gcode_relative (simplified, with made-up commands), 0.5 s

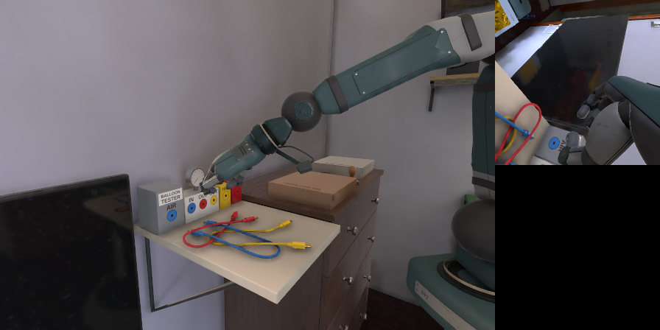R 555 -175 142, 28 -63 -72, 89 46 -6, 14, tips 17 27 106, 18 68 108, 6 43 75. Base. Camera 586 353 298, -17 -97 -19, -98 17 0

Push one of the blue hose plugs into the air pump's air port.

G91 G1 X-3.0 Y-4.3 Z-3.9 A-1.0 B0.1 C0.3 S13.6
